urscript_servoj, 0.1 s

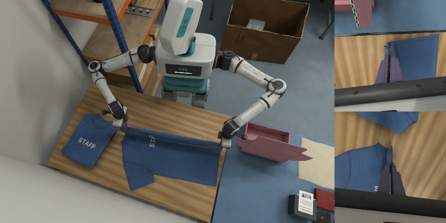R joints 71 70 -73 112 -99 89 -46, 429 -349 151, 8 -1 -100, -100 5 -8, 4. L joints 105 55 -113 105 -88 74 -44, 470 278 152, 8 0 -100, 100 -5 8, 4. Torso joints 388. Base. Camera 835 65 1397, -40 -11 -91, -14 99 -6
servoj([1.2468, 1.2261, -1.2675, 1.9560, -1.7337, 1.5539, -0.8049]) # right
rq_move(247) # right
servoj([1.8316, 0.9561, -1.9803, 1.8361, -1.5333, 1.2891, -0.7702]) # left
rq_move(248) # left
set_torso([0.388])
set_base([0.000, 0.000, 0.0000])

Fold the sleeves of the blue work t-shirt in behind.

servoj([1.2018, 1.2760, -1.2816, 2.0289, -1.7686, 1.4910, -0.7747]) # right
rq_move(250) # right
servoj([1.8116, 1.0008, -1.9999, 1.9177, -1.6010, 1.2511, -0.7190]) # left
rq_move(251) # left
set_base([0.000, 0.000, 0.0003])
